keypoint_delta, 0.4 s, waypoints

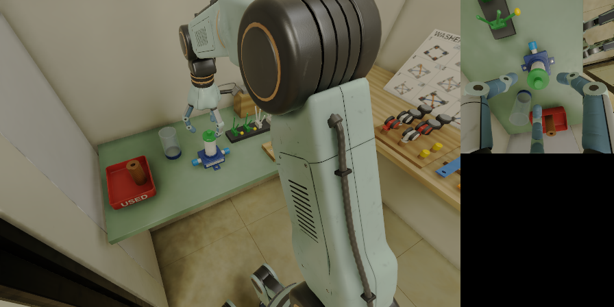R -72 430 518, 0 100 0, -30 0 -95, 73, tips 0 -44 147, 38 22 146, -39 22 147. Camera 583, 0 73 68, 100 0 0

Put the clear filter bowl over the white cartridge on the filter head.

R434476511502500505498500495t500498500i503502500m498502500
